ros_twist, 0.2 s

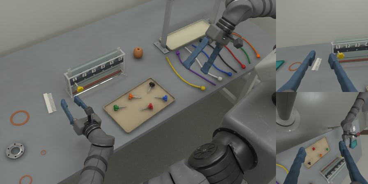R 346 -93 332, 5 59 -80, 23 78 59, 105. L 652 281 142, 99 -13 -8, -15 -95 -27, 42. Camera -41 622 1118, 44 -46 -77, -69 -72 5

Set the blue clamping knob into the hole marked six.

right_twist: {linear: {x: 0.040, y: -0.004, z: -0.096}, angular: {x: 1.15, y: 0.40, z: -0.49}}
right_gripper: {position: 0.099}
left_twist: {linear: {x: -0.044, y: 0.204, z: 0.114}, angular: {x: -0.48, y: 0.22, z: 0.03}}
left_gripper: {position: 0.042}
